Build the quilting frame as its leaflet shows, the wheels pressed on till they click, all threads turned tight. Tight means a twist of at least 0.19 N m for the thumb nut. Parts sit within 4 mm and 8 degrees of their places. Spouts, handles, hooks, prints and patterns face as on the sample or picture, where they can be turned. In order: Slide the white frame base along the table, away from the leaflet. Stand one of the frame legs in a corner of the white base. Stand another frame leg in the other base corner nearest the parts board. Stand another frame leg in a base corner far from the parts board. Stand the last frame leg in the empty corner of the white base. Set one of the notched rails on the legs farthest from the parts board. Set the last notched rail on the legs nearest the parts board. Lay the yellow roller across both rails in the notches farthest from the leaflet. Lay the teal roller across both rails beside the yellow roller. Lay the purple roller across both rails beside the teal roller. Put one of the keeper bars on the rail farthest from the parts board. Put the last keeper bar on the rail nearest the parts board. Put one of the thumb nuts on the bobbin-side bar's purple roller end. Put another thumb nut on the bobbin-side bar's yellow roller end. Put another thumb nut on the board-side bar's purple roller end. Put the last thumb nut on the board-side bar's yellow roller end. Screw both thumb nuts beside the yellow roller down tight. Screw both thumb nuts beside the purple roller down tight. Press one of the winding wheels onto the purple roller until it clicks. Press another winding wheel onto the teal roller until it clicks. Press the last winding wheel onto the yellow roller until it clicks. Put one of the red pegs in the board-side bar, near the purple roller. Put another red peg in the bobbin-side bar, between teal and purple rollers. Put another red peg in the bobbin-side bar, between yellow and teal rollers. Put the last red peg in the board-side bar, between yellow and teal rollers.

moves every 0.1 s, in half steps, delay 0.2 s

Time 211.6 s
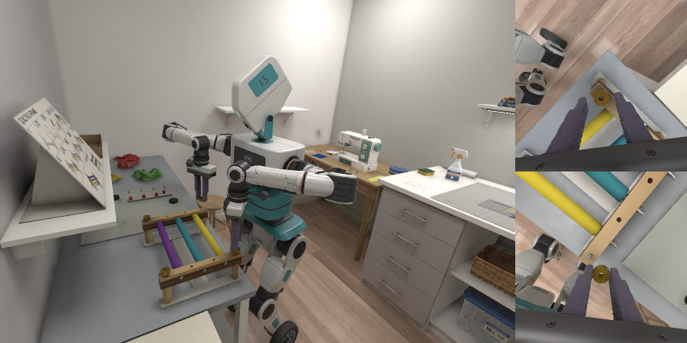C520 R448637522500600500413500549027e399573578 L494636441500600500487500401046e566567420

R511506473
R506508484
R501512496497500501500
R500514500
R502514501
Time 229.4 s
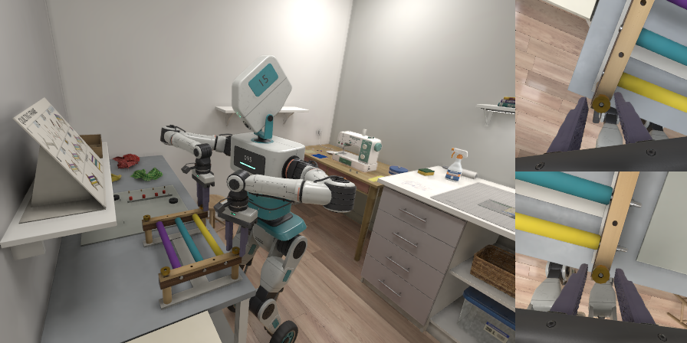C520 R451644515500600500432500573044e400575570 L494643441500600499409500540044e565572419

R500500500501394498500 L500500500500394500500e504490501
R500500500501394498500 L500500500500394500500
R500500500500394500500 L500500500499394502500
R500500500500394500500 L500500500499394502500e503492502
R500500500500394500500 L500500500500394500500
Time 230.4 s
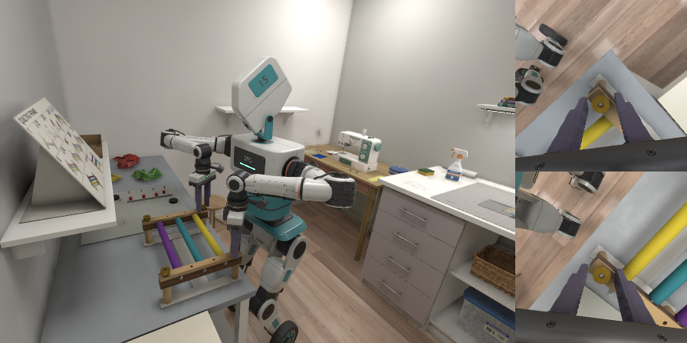C520 R451644515500600500463500407044e399580569 L494644441500600500503500400044e565569419

R500500500500394500500 L500500500499394502500
R500500500500394500500 L500500500500394500500
R500500500500394500500 L500500500500394500500
R500500500502394501500 L500500500498394499500e498484503
R500500500502394501500 L502500501498394499500
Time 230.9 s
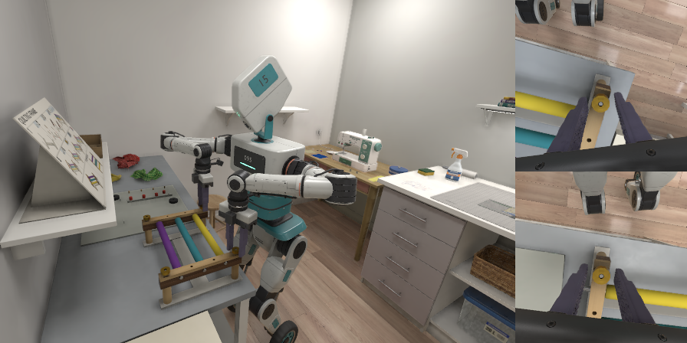C520 R451644515500600500559500419044e399583569 L494643441500600500586500449044e566568420

R500500500500394500500e500500500 L499500502500394500500
R500500500500394500500 L500500500500394500500
R500500500500392500500 L500498500500394500500
R500500500500400500500 L500500500500400500500e501490503
R498500499500438500500 L500500500500438500500
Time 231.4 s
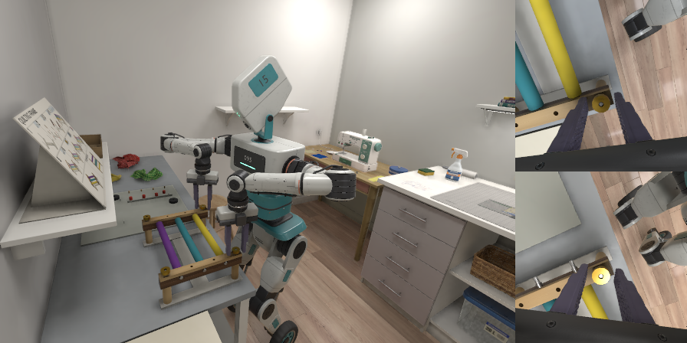C520 R451644515500600500600500507044e399585569 L494644441500600500589500546044e565565421

L500500500500478500500
hold
hold
R502500501500500500474 L500500500500502500474
hold
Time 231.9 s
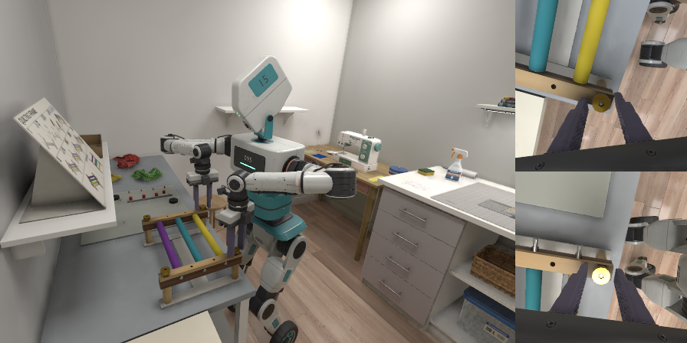C520 R451644515500600500585500552044e399587569 L494644441500600500557500582044e565564421

R500500500
hold
hold
hold
R500500500500502500500 L500500500500502500500
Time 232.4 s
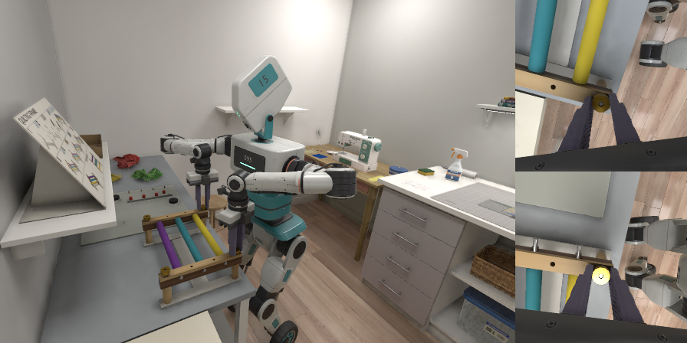C520 R451644515500600500585500552026e399586569 L494644441500600500558500582027e565564421

R500500500500512500500 L500500500500512500500
R500500500500528500500 L500500500500528500500
R500500500500560500500 L500500500500560500500
R500500500500590500500 L500500500500590500500
R500500500500604500500e499488502 L500500500500602500500e501504498
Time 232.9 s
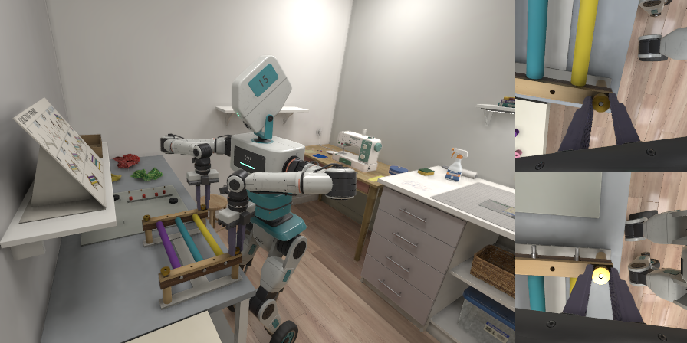C520 R451644515500600500593500538026e399586569 L494644441500600500570500571027e565564421

R500500500500606500500 L500500500500606500500
R500500500500606500500 L500500500500606500500
R500500500500606500500 L500500500500606500500
R500500500500606500500 L500500500500606500500e501506498
R500500500500606500500 L500500500500606500500
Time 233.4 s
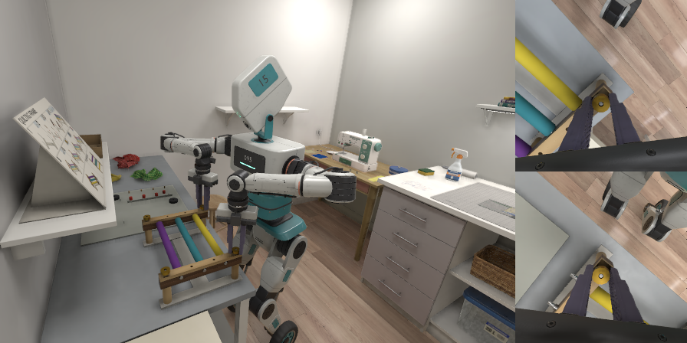C520 R451644515500600500583500444026e399584569 L494644441500600500598500482027e565566420

R500500500500606500500e501484503 L500500500500606500500
R500500500500606500500 L500500500501606498500e501504498
R500500500500606500500 L500500500501606498500
R499500502500606500500 L501500498500606500500
R499500502500608500500 L501500498500606500500
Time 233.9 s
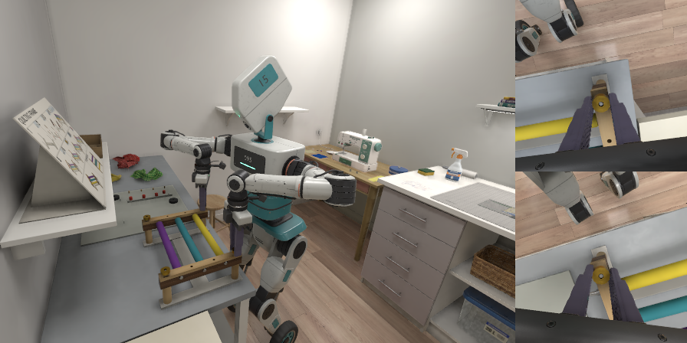C520 R451644515500600500497500400026e399581569 L494644441500600500537500407027e565568420

R499500502500608500500 L501500498501606498500e498504499
R499500502500606500500 L501500498500606500500
R499500502500606500500 L501500498500606500500
R499500502500606500500e501486503 L501500498500606500500e497504501
R499500502500606500500 L501500498500606500500
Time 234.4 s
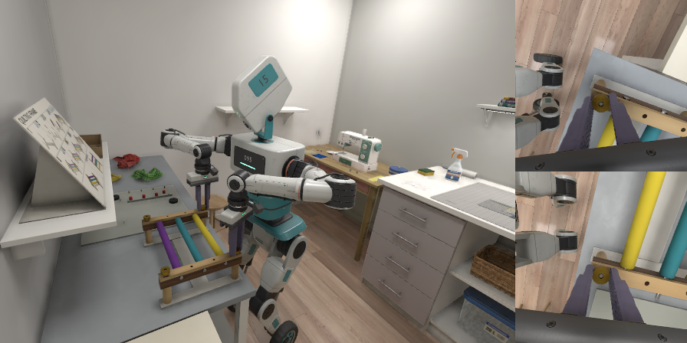C520 R451644515500600500414500450026e399580569 L494644441500600500441500419027e566571419

R499500502500606500500 L501500498500608500500
R501500503500606500500 L501500498498606499500
R501500503500606500500 L501500498498606499500e498504499
R501500503500606500500 L499500497500606500500
R502500501500606500500e502484501 L499500497500606500500e500504500
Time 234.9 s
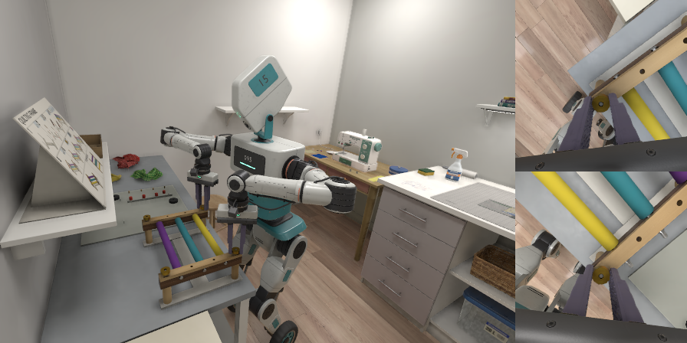C520 R451644515500600500411500546026e399577570 L494644441500600500400500507027e566573419

R502500501500606500500 L499500497498606499500
R502500501500606500500 L499500497500606500500
R502500501500606500500 L499500497500606500500e500500500
R502500501500606500500 L499500497500606500500
R502500501500600500500 L498500499500600500500
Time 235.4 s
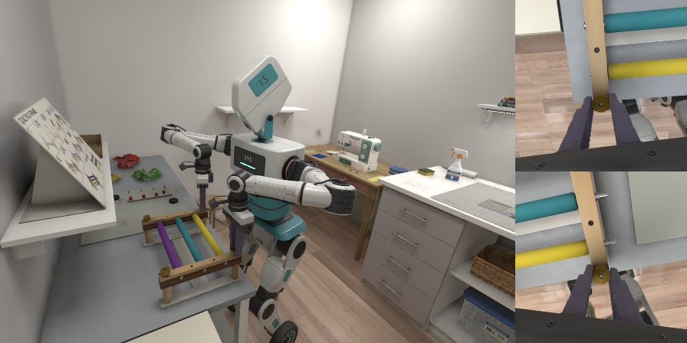C520 R451644515500600500492500600026e400574570 L494644441500600500453500588027e566575418

R502500501500562500500 L498500499500562500500
R502500501500522500500 L498500499500522500500
hold
hold
R502500501500498500518 L498500499500498500517
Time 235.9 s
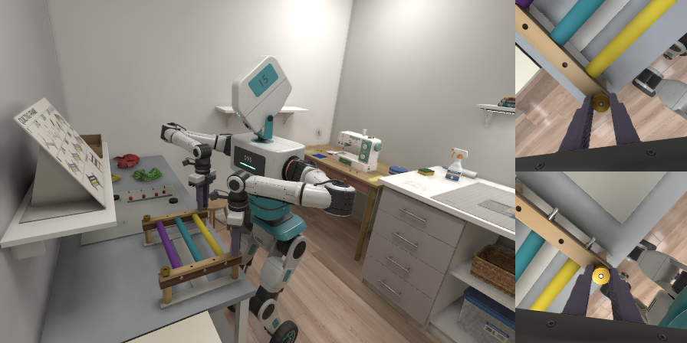C520 R451644515500600500548500588026e400572570 L494644441500600500509500600027e565575418

hold
hold
R500500500
R498500499500498500500 L500500500500498500500
R498500499500488500500e502492501 L502500501500488500500
R500500500500472500500 L502500501500472500500
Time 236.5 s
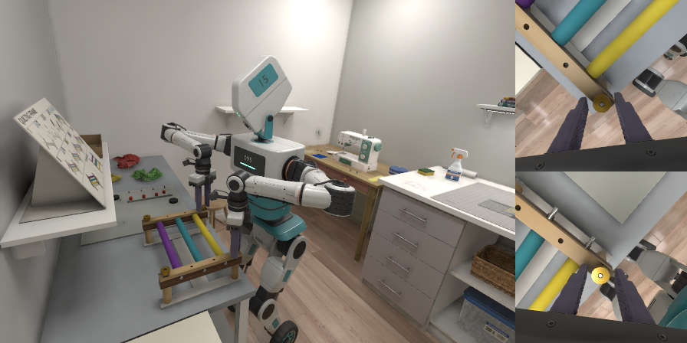C520 R451644515500600500548500588044e400572570 L494644441500600500509500600044e565575418

R500500500500440500500 L500500500500440500500e499492502
R500500500500410500500 L500500500500410500500
R500500500500396500500 L499500502500398500500
R500500500500394500500 L500500500500394500500
R500500500500394500500 L500500500500394500500e499490502
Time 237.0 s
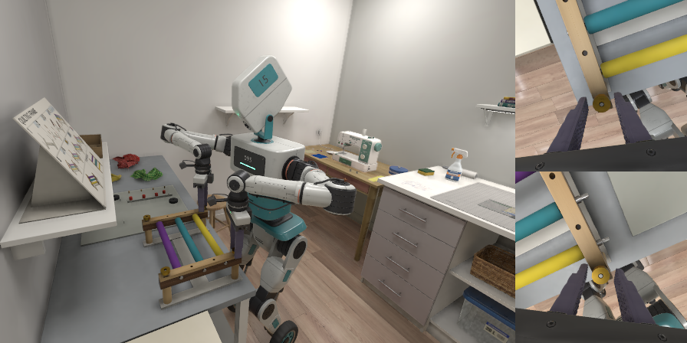C520 R451644515500600500496500600044e400573570 L494644441500600500457500590044e566574418

R500500500500394500500 L500500500500394500500
R500500500500394500500 L500500500500394500500
R500500500500394500500e498510499 L500502500500394500500
R500500500500394500500 L500500500500394500500
R500500500500394500500 L500500500500394500500e501490503
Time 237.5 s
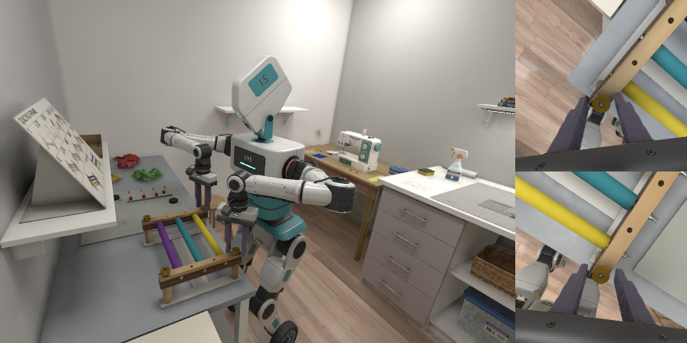C520 R451644515500600500413500550044e400576570 L494644441500600500401500511044e565573419

R500502500500394500500e500506500 L500500500500394500500
R500500500501394498500 L500498500500394500500
R500498500501394498500 L500498500500394500500
R500500500500394500500 L500500500500394500500
R500502500500394500500 L500500500500394500500e499492502
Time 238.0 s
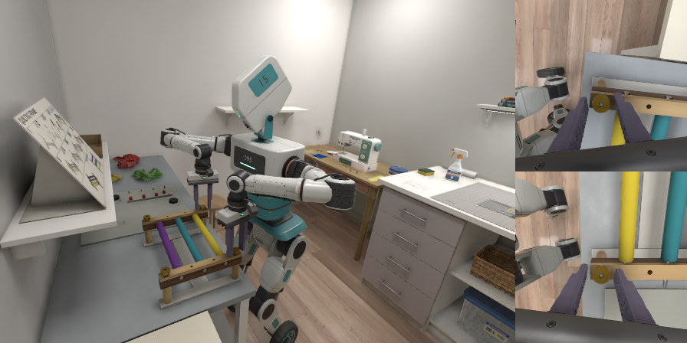C520 R451644515500600501412500453044e399579569 L494644441500600500437500422044e565571419

R500500500500394500500 L500500500500394500500
R500500500500394500500 L500500500497394501500
R500500500500394500500e500504500 L500502500498392499500e499490502
R500500500500394500500 L500500500500394500500
R500500500500394500500 L498498499500394500500
